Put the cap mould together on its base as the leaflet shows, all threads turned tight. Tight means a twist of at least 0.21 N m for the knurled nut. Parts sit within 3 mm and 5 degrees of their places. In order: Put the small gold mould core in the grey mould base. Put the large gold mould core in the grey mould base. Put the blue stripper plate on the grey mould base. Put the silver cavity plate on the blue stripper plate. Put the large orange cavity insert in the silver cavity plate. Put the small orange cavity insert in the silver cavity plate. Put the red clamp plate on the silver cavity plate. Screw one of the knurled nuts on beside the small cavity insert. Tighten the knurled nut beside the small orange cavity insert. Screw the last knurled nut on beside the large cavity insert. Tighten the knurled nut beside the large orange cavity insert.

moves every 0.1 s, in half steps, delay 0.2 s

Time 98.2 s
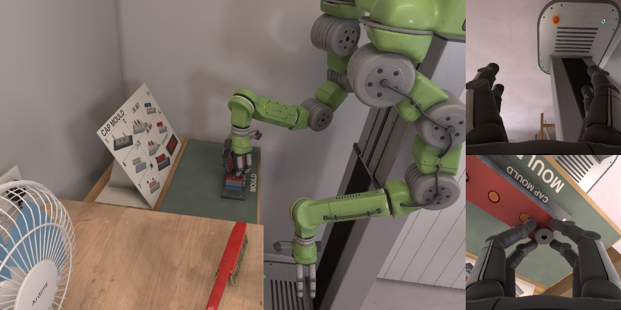C532 R518659478500600500565500424019t518483647i518517647m482518647r482483647e585613510 L575707414517599499505500600126t518574647i518426647m482426647r482574647e629605402

R500500500500378500500
R500500500498378500500
R500500500498378500500
R500500502500380502500
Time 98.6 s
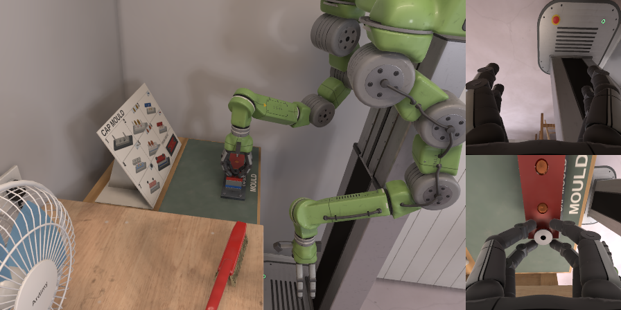C532 R518658478500600500600500503019t518483647i518517647m482518647r482483647e586609511 L575707414517599499505500600126t518574647i518426647m482426647r482574647e629605402

R500498500500378502500
R500500500500378500500e504468503 Le500502500
R500500500500378500500e502482500
R500500500500378500500
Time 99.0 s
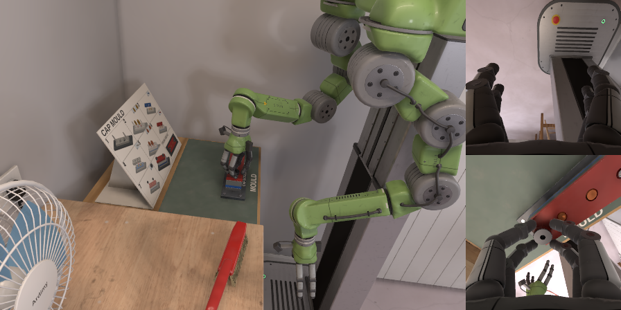C532 R518658477500600500560500580019t518483647i518517647m482518647r482483647e586605511 L575707414517599499505500600126t518574647i518426647m482426647r482574647e629605402

R500500502500378500500e502500500
R500498502500378500500
R500500500498386500500e502496500
R500500500498428500500 Le498496502
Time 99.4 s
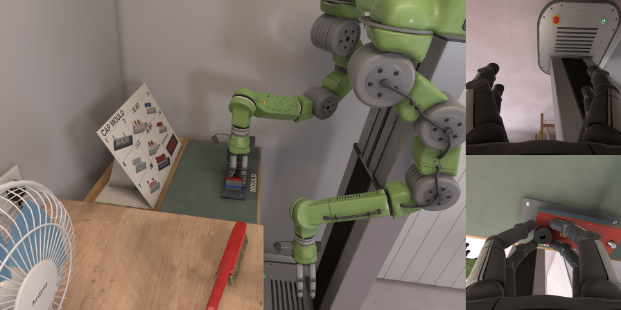C532 R518658478500600500475500597019t518483647i518517647m482518647r482483647e586602511 L575707414517599499505500600126t518574647i518426647m482426647r482574647e629605402

R500500500500472500500e500502500
hold
hold
hold
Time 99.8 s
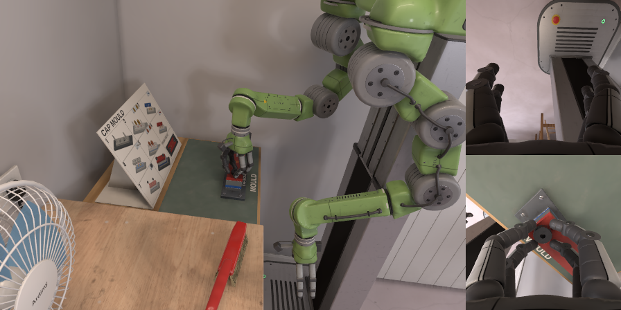C532 R518658478500600500428500569019t518483647i518517647m482518647r482483647e587601511 L575707414517599499505500600126t518574647i518426647m482426647r482574647e629605402

hold
R500500502500504500500t500505500i500495500m500495500r500505500
R500500502500508500500
R500500500500514500500t500505500i500494500m500495500r500505500
R500500500500520500500t500499500i500494500m500494500r500505500
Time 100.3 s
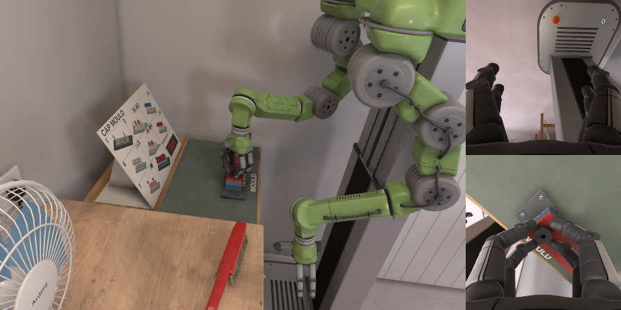C532 R518658478500600500428500570017t518484647i518516647m482517647r482483647e587602511 L575707414517599499505500600126t518574647i518426647m482426647r482574647e629605402

R500500500500528500500i500494500m500494500r500505500
R500500502500542500500i500499500m500494500r500506500
R500500502500574500500m500494499r500500499
R500500500500604500500t500505498i500493497m500494497r500506497
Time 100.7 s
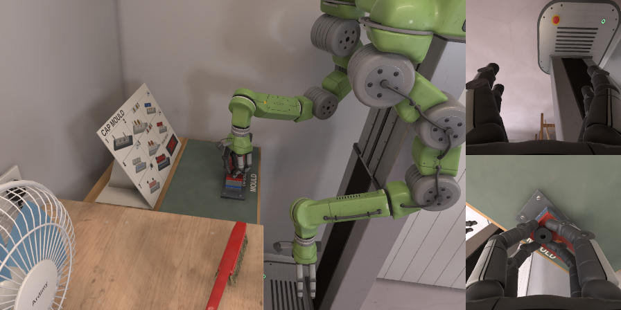C532 R518658477500600500439500580010t518485647i518511647m482510647r482489647e586603511 L575707414517599499505500600126t518574647i518426647m482426647r482574647e629605402

R500500500500618500500t500510496i500487494m500489494r500512494
R500500500500622500500t500513495i500482491m500484491r500518492
R500498500500624500500t500510496i500484492
R498498500500622500500t500510496
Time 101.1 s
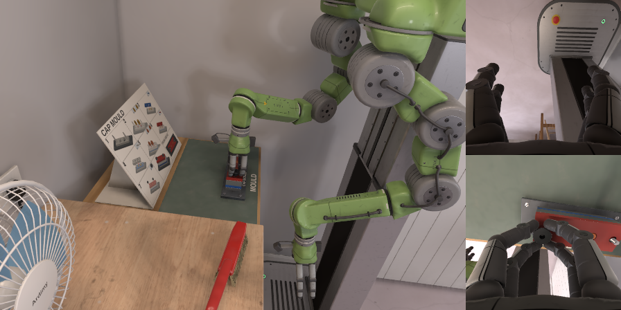C532 R518659478500600500503500600004t518487646i518508646m482507646r482491646e586606511 L575707414517599499505500600126t518574647i518426647m482426647r482574647e629605402

R498498500500622500500i500485493
R498498502500622500500
R498498502500622500500
R498498502502622500500
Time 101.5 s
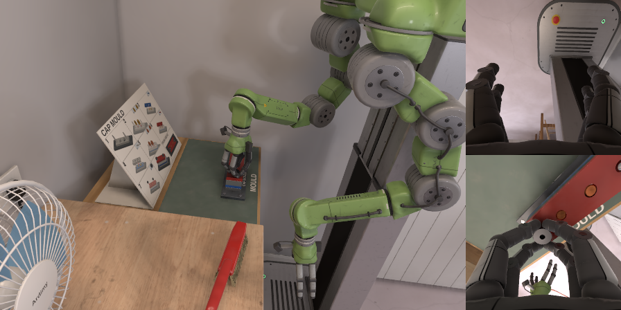C532 R518659477500600500580500560001t519489645i518506646m482506646r482493646e586611511 L575707414517599499505500600126t518574647i518426647m482426647r482574647e629605402

R497498504502622500500
R497498504500622500500
R497498504500622500500
R497498504500624500500
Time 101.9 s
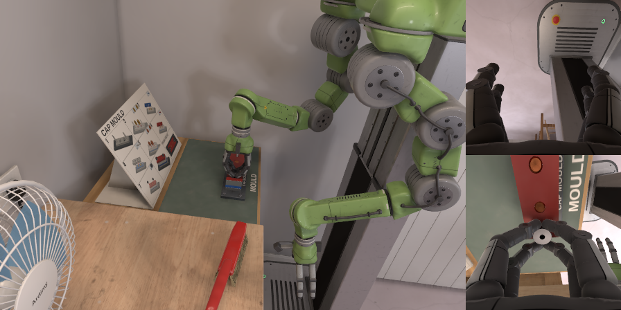C532 R518659477500600500597500475000t519490645i518506646m482506646r482493646e585615510 L575707414517599499505500600126t518574647i518426647m482426647r482574647e629605402

R499498504500622500500
R499498504500622500500e496506497
R499498504500622498500e496498499
R501498506500622500500e500498500
